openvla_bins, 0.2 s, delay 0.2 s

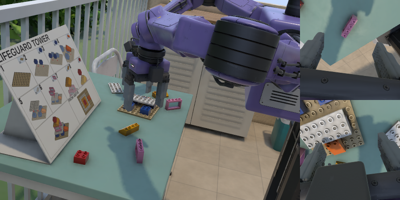R -51 -56 1223, -14 91 40, -87 -31 38, 94. L -16 9 853, -14 90 40, 86 -9 50, 86. Base. Camera 515, 14 -90 -40

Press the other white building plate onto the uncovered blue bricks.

111 118 143 123 167 145 255 128 128 128 128 128 128 233 128 128 128
